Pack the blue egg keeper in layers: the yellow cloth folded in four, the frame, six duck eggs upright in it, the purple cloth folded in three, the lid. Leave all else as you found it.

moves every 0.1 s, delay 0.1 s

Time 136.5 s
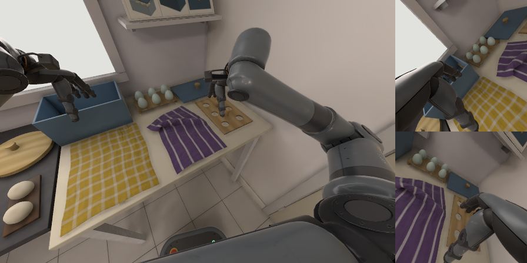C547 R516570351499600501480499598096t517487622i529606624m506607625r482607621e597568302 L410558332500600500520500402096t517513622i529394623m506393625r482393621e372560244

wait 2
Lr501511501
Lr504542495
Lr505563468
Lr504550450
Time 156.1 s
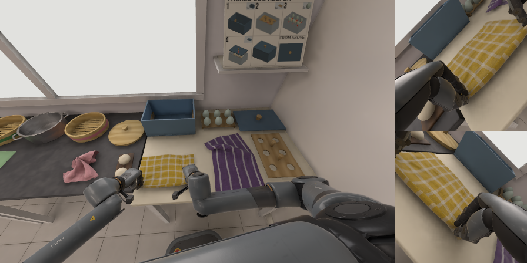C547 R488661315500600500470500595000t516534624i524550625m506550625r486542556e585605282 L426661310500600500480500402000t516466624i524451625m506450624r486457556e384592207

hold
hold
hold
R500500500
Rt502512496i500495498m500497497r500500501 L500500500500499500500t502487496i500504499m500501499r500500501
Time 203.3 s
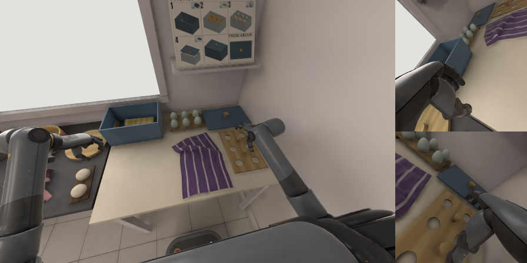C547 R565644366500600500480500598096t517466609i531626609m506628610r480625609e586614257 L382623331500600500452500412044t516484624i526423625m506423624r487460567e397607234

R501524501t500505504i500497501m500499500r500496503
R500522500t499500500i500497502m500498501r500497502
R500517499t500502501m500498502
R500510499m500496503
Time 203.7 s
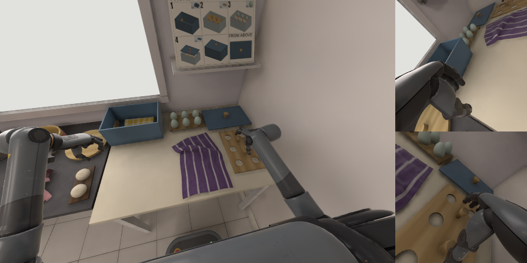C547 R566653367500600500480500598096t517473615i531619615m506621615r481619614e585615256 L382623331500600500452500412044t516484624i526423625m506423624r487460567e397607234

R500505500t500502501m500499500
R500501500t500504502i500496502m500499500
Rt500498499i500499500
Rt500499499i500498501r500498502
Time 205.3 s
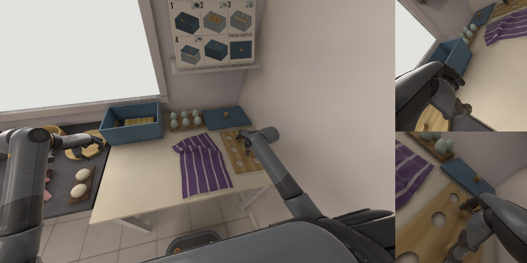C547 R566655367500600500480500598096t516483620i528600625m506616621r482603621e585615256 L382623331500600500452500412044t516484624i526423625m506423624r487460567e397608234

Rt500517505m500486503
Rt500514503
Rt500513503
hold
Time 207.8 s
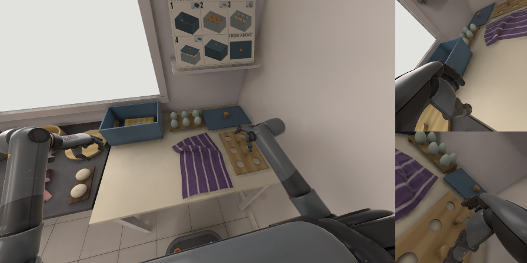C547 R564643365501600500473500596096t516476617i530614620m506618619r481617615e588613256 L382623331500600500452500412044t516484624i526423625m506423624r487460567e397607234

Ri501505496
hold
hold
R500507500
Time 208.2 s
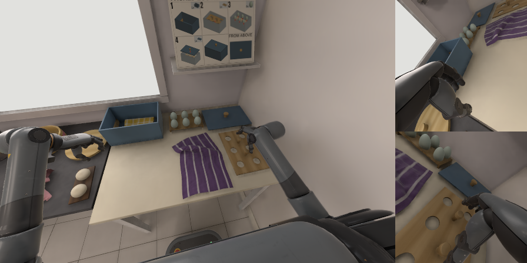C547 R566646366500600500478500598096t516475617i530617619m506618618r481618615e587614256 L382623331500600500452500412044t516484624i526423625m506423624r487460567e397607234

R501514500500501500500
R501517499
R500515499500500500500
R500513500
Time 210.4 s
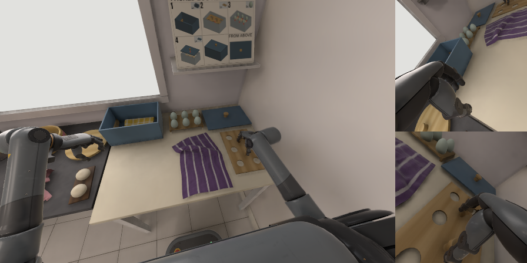C547 R567655366500600500479501598096t518488621i528595626m506617621r483600621e585615255 L382623331500600500452500412044t516484624i526423625m506423624r487460567e397608234

R500487500i501501500m500483504
R500481500i501502500m500481504
R500480500
R500487500i501502500m500483504
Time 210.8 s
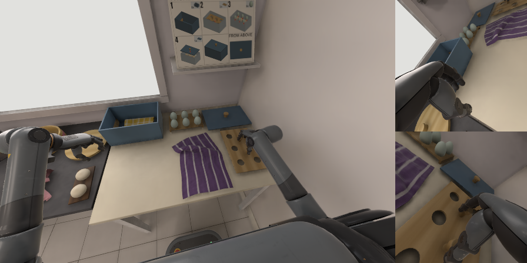C547 R567651365500600500479500598096t517487621i528595627m506616622r483600621e586614254 L382623330500600500452500412044t516484624i526423625m506423624r487460567e397607233

Ri501502499m500484503
hold
Rt498509501i502503499m499482503
Rt498509502i502504499
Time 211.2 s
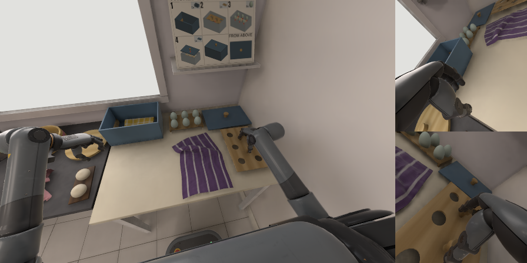C547 R567648365500600500479500598096t517487621i528594627m506616622r483600621e587614255 L382623330500600500452500412044t516484624i526423625m506423624r487460567e397607233

Ri502505499m499483504
Ri502505499
Ri502505499m499482504
Ri502503499m499482503
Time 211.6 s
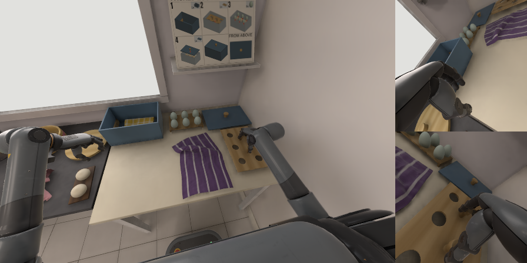C547 R567648365500600500479500598096t516486621i528596627m506616623r483600621e587614255 L382623331500600500452500412044t516484624i526423625m506423624r487460567e397607234

Ri502502500m499482503
Ri502502500m499483503
Ri502502500m499484503
R500497500i502501500m499483503
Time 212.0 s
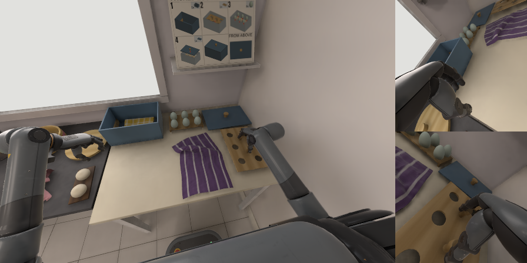C547 R567648365500600500479500598096t516487621i528597626m506616622r483600621e587614255 L382623331500600500452500412044t516484624i526423625m506423624r487460567e397607234

R499488500i502501500m499483503
R498476500500499500500i502501499m499483503
R494464497501495499500i502501499m499483503
R489458495501491498500i502502499m499482503
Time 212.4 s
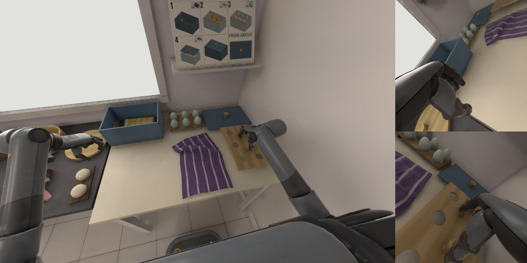C547 R566642365500600500477500597096t516487621i528596626m506616622r483600621e588613256 L382623330500600500452500412044t516484624i526423625m506423624r487460567e397607234

R482463493500487497500i502503499m499482503
R478472491500484497500i502504499m499482503
R476480490500482497500i502504499m499483503
R477482490500482497500i502504499m499483503
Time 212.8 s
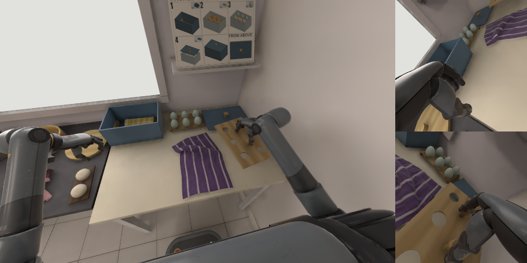C547 R557627361505600501455501589096t516487621i528596627m506616622r483600621e592609260 L382623331500600500452500412044t516484624i526423625m506423624r487460567e397607234

R477481491500483497500i502503499m499483503
R476480491500483497500i502503499m499483503
R476478491500483496500i502503499m499483503
R477475491500483496500t500509502i502503499m499483503
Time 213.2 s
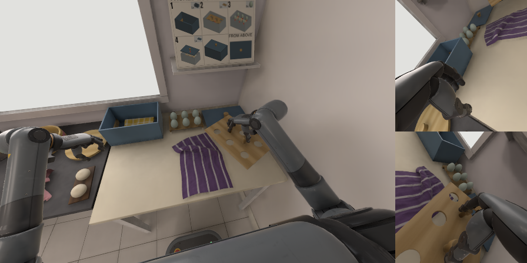C547 R547619358510599504434504575096t516487621i528595627m506616622r483600621e594606266 L382623331500600500452500412044t516484624i526423625m506423624r487460567e397607234

R477473491500482497500i502504499m499483503
R476471490499482497500i502504499m499482503
R476469491499483496500i502504499m499483503
R476468491499483496500i502503499m499483503
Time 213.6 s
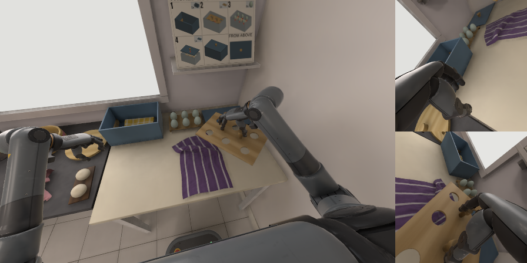C547 R536607354515599506417509555096t517487621i528596626m506616622r483600621e594601277 L382623331500600500452500412044t516484624i526423625m506423624r487460567e396607234

R477468491499483496500i502503499m499484503
R478469491499484496500t499508501i502503499m499483503
R482474493499487497500i502503499m499482503e495484524
R487481495499491498500t498508501i502503499m499483503e502482517
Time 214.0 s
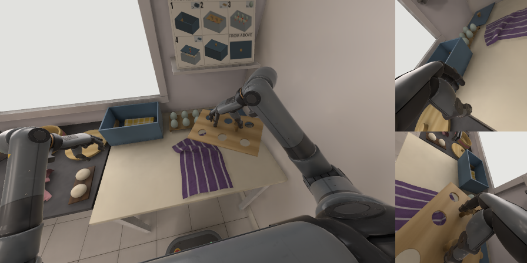C547 R527594350519598509407515534096t517488621i528596627m506617622r483600621e592594289 L382623331500600500452500412044t516484624i526423625m506423624r487460567e397607234

R494490497i502503499m499483503e504487509
Ri502504499m499483503
Ri502504499m499482503
R500499500i502504499m499482503
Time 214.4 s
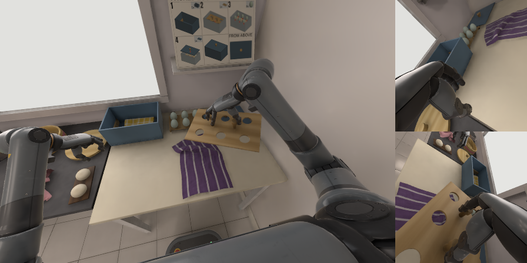C547 R526592350520598509406516530096t516488621i528595627m506617622r483600621e593591291 L382623330500600500452500412044t516484624i526423625m506423624r487460567e397608234

Ri502504499m499483503 B501500501
Ri502504499m499483503 B505500508
Ri502503499m499483503 B512500520
R498500501500499500500i502502499m499482503 B521501537
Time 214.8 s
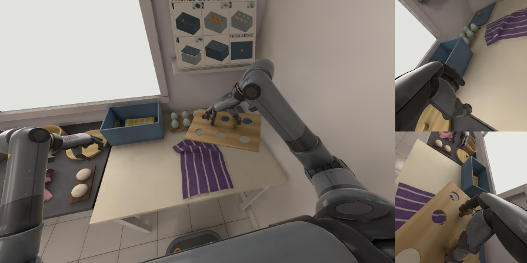C547 R526592350519598509406516531096t516488621i528597626m506617622r483600621e592591292 L382623331500600500452500412044t516484624i526423625m506423624r487460567e396608235

Ri502502499m499482503 L497502501 B530501551
Ri502503499m499482503 B537502561
R497500502i502504499m499482503 B541503567
Ri502504499m499483503 B544503573
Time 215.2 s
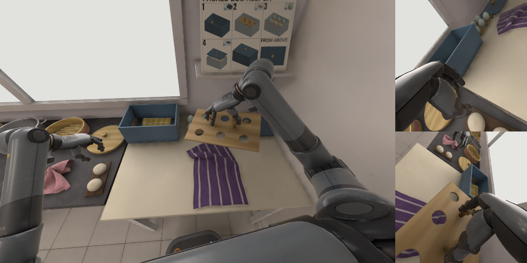C547 R525592350519598509406516530096t516487621i528596627m506616622r483600621e593591291 L382623330500600500452500412044t516484624i526423625m506423624r487460567e396607233

Ri502504499m499483503 B545503574
Ri502503499m499483503 B544503572
Ri502503499m499483503 L499500499 B542503568
Ri502502499m499483503 B538502560
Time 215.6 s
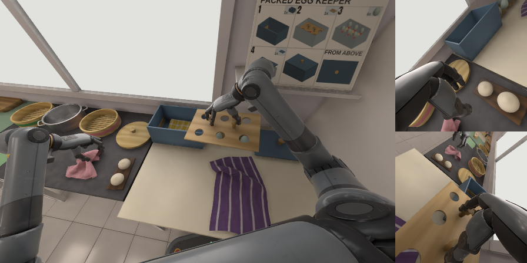C547 R525592350519598509406516530096t516487621i528596626m506616622r483600621e593591291 L382623330500600500452500412044t516484624i526423625m506423624r487460567e396607233

Ri502503499m499482503 B531502549
R501498498i502503499m499482503 B523501537
Ri502504499m499482504 L502498498 B515501523
Ri502504499m499483503 B506501509
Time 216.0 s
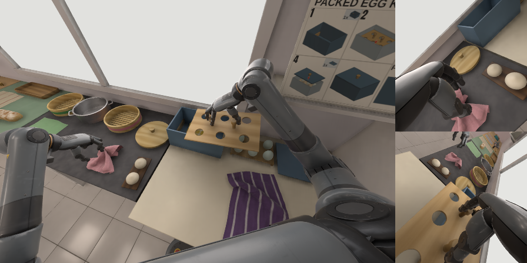C547 R525592350519598509406516530096t516487621i528596627m506616622r483600621e593591290 L382623330500600500452500412044t516484624i526423625m506423624r487460567e397607233

R503498498i502504499m499483503 L503498500
Ri502503499m499482503
Ri502502499m499482503 L501499499
Ri502502499m499482503
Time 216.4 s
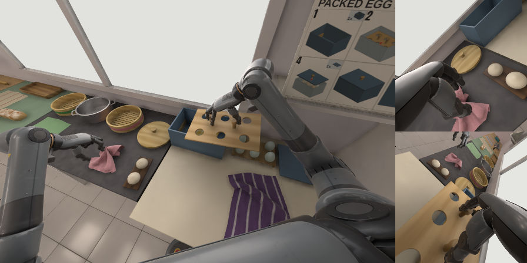C547 R525592350519598509406516530096t516487621i528596626m506616622r483600621e592591291 L382623331500600500452500412044t516484624i526423625m506423624r487460567e396607234

Ri502503499m499482503
Rt499507502i502504499m499483504
Ri502504499m499483504
Ri502504499m499481504
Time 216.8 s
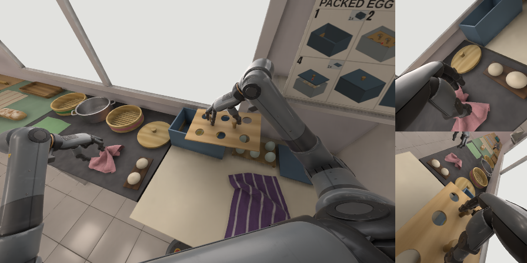C547 R526592350519598509406516530096t516486620i528596627m506615623r483600621e593591291 L382623331500600500452500412044t516484624i526423625m506423624r487460567e397607234

R500499499t500509502i502504499m499481503
R499500501i502503499m499483503 B500500500
R497502508i502502500m499484503
R494506517i502502499m499484503
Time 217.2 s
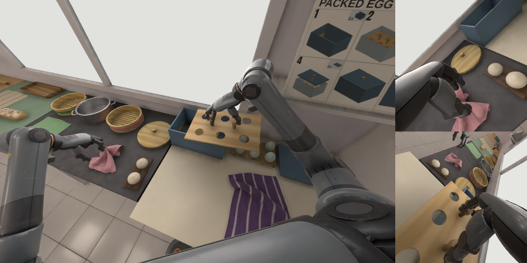C547 R525592350519598509406516530096t517487621i528597626m506616623r483600621e593591291 L382623331500600500452500412044t516484624i526423625m506423624r487460567e397607234

R490510527i502502499m499484503
R487513535i502502499m499483503
R486514539i502501500m499483503
R486514540t498507501i502501500m499483503
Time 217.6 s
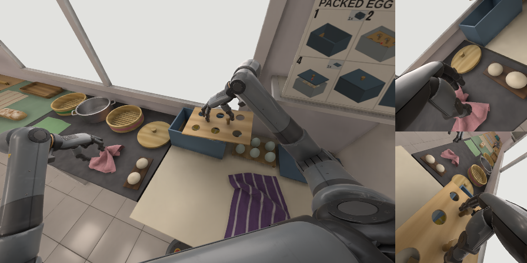C547 R520598365519598508406516530096t517487621i528597626m506616622r483600621e586589298 L382623331500600500452500412044t516484624i526423625m506423624r487460567e397607234

R486513538i502501500m499483503
R487512535i502501500m499483503
R490510527i502501500m499483503
R493506519i502501500m499483503
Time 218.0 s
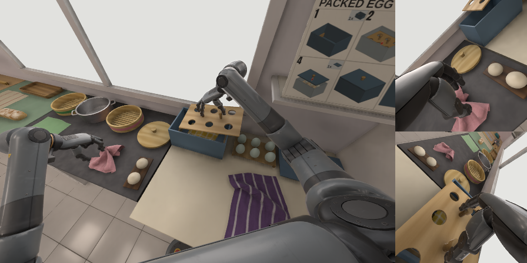C547 R515603380519598508406516530096t516488621i528598626m506617622r483600621e578586305 L382623331500600500452500412044t516484624i526423625m506423624r487460567e397607233

R496502510i502500500m499482503
Ri502500500m499482504
R500499499i502501500m499482504
Ri502501499m499482503
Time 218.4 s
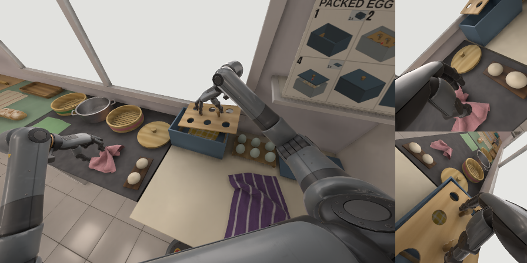C547 R514604383519598509406516530096t516487621i528598626m506616622r483600621e576585307 L382623331500600500452500412044t516484624i526423625m506423624r487460567e397607234

Ri502501499m499482503
Ri502501499m499481503
R494499501501499499500i502502499m499482503
R482500504503499499500i502503499m499483503
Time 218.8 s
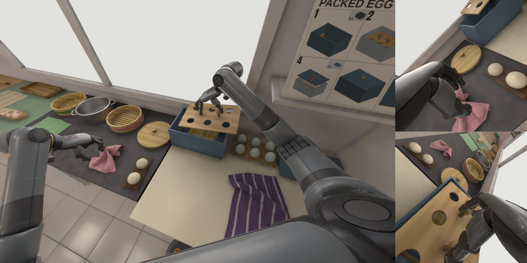C547 R514604383519598509406516530096t516487621i528596626m506616622r483600621e576585306 L382623331500600500452500412044t516484624i526423625m506423624r487460567e397607234

R476503505504500499500i502503499m499483503
R478508504504500499500i502504499m499483503
R485513501503499499500i502504499m499482503
R494516499i502503499m499483503
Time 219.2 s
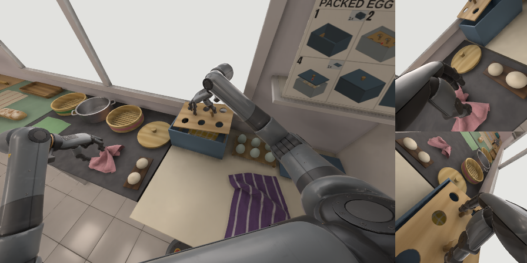C547 R505608385521597514406516530096t516487621i528596626m506616622r483600621e571586308 L382623331500600500452500412044t516484624i526423625m506423624r487460567e397607234

R498515496i502503499m499484503
R498512493500500501500t499508502i502503499m499483503
R496510493499500501500i502503499m499482503
R496510496498501501500i502503499m499482503
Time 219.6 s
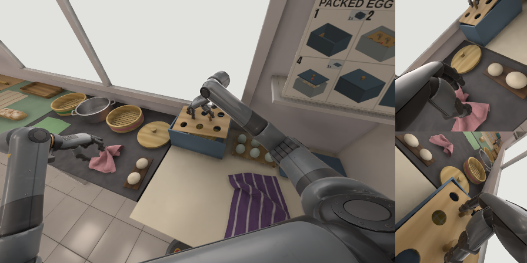C547 R504614383520597514406515530096t516486621i528595627m506615622r483600621e571589306 L382623331500600500452500412044t516484624i526423625m506423624r487460567e396607234

R494510499498500501500i502504499m499482503
R492510502498499501500i502504499m499483503
R492510502498500501500t500509502i502504499m499483503
R495511501i502503499m499482503
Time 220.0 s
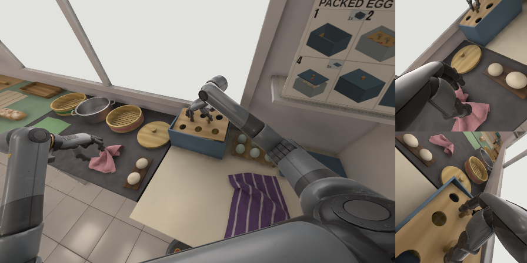C547 R502618384519598511406515530096t517486621i528596627m506615622r483600621e569590306 L382623331500600500452500412044t516484624i526423625m506423624r487460567e396607234

R498515501499499501500i502503499m499482503
R499516501499499501500i502503499m499484503
R500516500499500502500i502504499m499483503
R502515500499499504500t497509502i502504499m499483503
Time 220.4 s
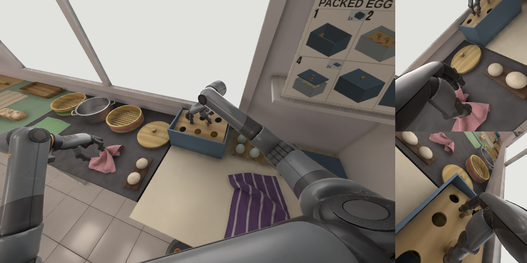C547 R502625384517598510406514531096t518486621i528596627m506615622r483600621e568592305 L382623331500600500452500412044t516484624i526423625m506423624r487460567e396607233

R504514501498499505500i503503499m499484503
R505514502497500506500i503503499m499485503
R506514502497500507500i503503499m499484503
R507513502497500507500i503503499m499483503
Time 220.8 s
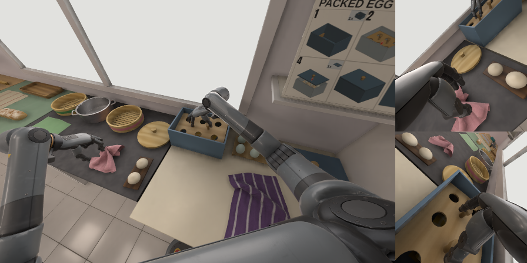C547 R503632385508599507405506530096t516486621i528596627m506615622r483600621e569595303 L382623331500600500452500412044t516484624i526423625m506423624r487460567e397607234

R506509501498500505500i502503499m499483503
Ri502503499m499483503
Ri502504499m499483503
Ri502504499m499484503
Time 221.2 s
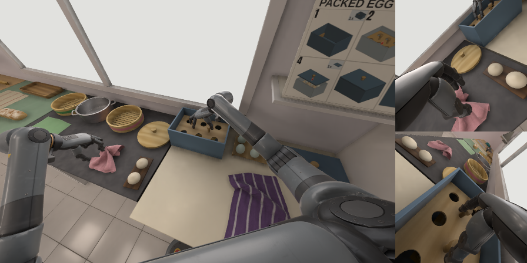C547 R505634385504600505405502530096t516486621i528596627m506615622r483600621e570596302 L382623331500600500452500412044t516484624i526423625m506423624r487460567e397607234

Ri502503499m499484503
Ri502503499m499484503
Ri502503499m499483503
R501498500i502503499m499483503
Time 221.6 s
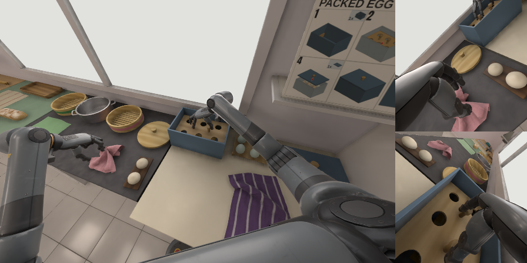C547 R505634385504600505405502530096t516486621i528596626m506616622r483600621e570595302 L382623331500600500452500412044t516484624i526423625m506423624r487460567e397607234

Ri502503499m499483503
R501499500i502503499m499484503
Rt499508501i502504499m499484503
Ri502504499m499483503
R500500499i502503499m499483503
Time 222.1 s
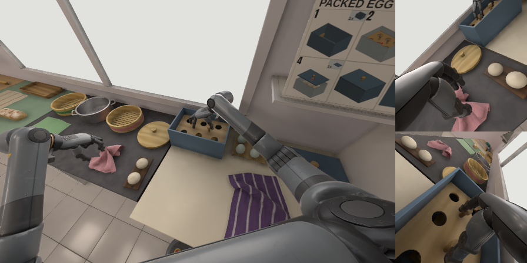C547 R505634385504600505405502530096t516488621i528597626m506616622r483600621e570595302 L382623331500600500452500412044t516484624i526423625m506423624r487460567e397607234

R500507499i502502499m499483503
R500515499i502502499m499483503
R500517499i502503499m499482503
R500514500i502504499m499482504
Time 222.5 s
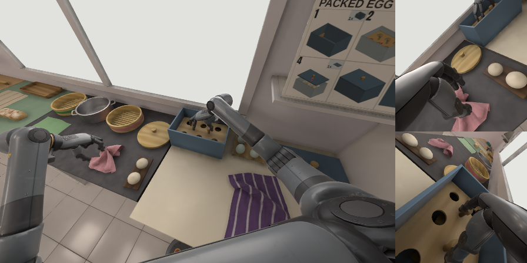C547 R505639385504600505405503530096t516488621i528595627m506616622r483600621e570596301 L382623331500600500452500412044t516484624i526423625m506423624r487460567e397607234

R500511500t500507502i502504499m499482504
R500508500i502504499m499482504
R500504499i502504499m499481503
R501502499i502503499m499480503
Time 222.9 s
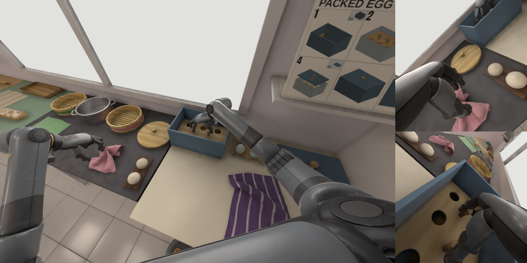C547 R505643385503600505405502530096t516486621i528597626m506616622r483600621e569598300 L382623331500600500452500412044t516484624i526423625m506423624r487460567e397607234

Ri502503499m499482503
Ri502502499m499484503
R500501500t499506501i502502499m499488502
R500500500t500502500i501501500m500496501
Rt500499500m500500501r500501500
R500498500t500498499i500503499m500501500r500502500
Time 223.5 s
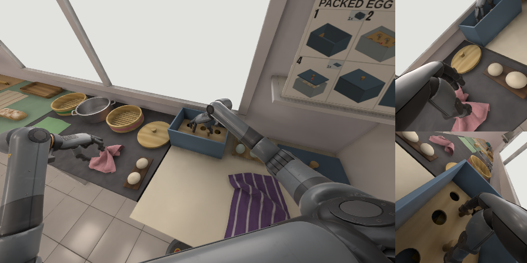C547 R505643385503600505405502530096t517486620i528596627m506617622r483600621e569598300 L382623331500600500452500412044t516484624i526423625m506423624r487460567e397607234

R500497500t500498499i500503499m500501499r500503500
R500495500t500497498i500504499m500501498r500503500
R500491500t500494497i501512496m500503496r499507499
R500485500t500494498i502520491m500502497r499512495
